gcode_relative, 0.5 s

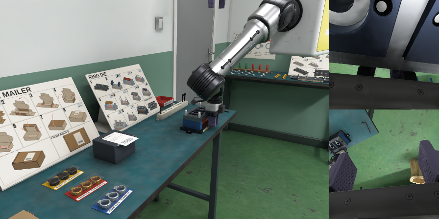R 598 -170 1393, 0 0 -100, 0 -100 0, 94. L 272 249 830, 0 0 -100, 28 -96 0, 22. Base. Camera -418 1217 1271, 69 -65 -31, -68 -73 0

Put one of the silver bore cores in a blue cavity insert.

T2 G91 G1 X-1.1 Y-0.1 Z18.6 A0.0 B0.0 C0.0 S0.0
